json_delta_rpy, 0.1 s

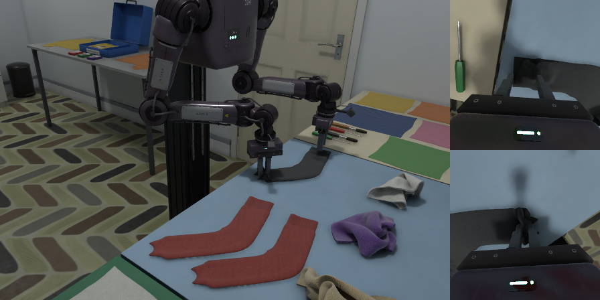R 306 -71 795, 3 2 -100, -66 -75 -3, 12. L 384 221 820, 0 0 -100, 22 -97 0, 48. Base. Camera 855 -1029 1425, -54 72 -45, 79 61 2

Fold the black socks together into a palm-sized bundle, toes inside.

{"right": {"position": {"x": 0.3, "y": 1.1, "z": 0.2}, "rotation": {"roll": -0.3, "pitch": 0.3, "yaw": 0.0}, "grip": 0.07}}
